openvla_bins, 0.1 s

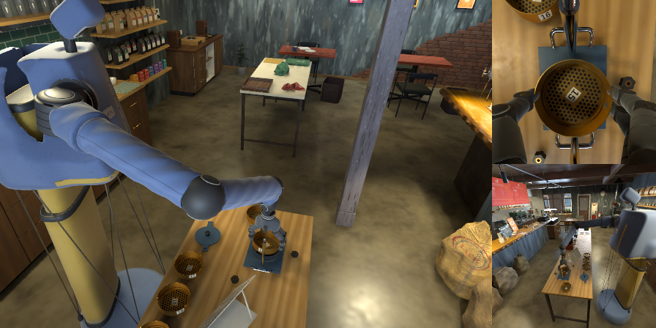R 97 355 1436, 1 75 66, 95 20 -24, 122, tips 0 -75 177, 15 70 179, -15 70 179. Base. Camera 1146, 3 -85 -53

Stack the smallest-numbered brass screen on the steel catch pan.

128 129 129 130 129 127 179 128 128 128 128 128 128 128 128 128 128 128 128
